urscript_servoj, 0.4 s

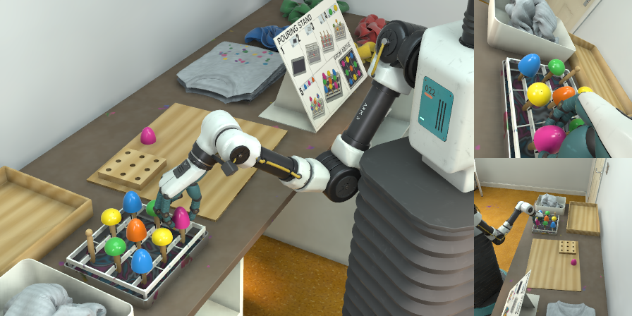R joints 23 1 106 -2 -89 4, 531 -242 90, 0 0 -100, 100 -8 0, 32, tips 15 22 124, 24 69 126, 7 70 125, -10 42 56, -22 41 51. Torso joints 340. Base. Camera 921 855 1025, -36 -75 -56, -90 43 0
servoj([0.3971, 0.0120, 1.8447, -0.0371, -1.5566, 0.0664])
rq_move(170)
set_thumb([0.015, 0.022, 0.124])
set_index([0.024, 0.069, 0.126])
set_middle([0.007, 0.070, 0.125])
set_ring([-0.010, 0.042, 0.056])
set_little([-0.022, 0.041, 0.051])
set_torso([0.340])
set_base([0.000, 0.000, 0.0000])

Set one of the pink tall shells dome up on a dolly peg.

servoj([0.3836, 0.0146, 1.8401, -0.0345, -1.5386, 0.0679])
rq_move(208)
set_thumb([0.015, 0.033, 0.122])
set_index([0.023, 0.064, 0.125])
set_middle([0.006, 0.065, 0.123])
set_ring([-0.011, 0.042, 0.057])
set_little([-0.021, 0.041, 0.052])
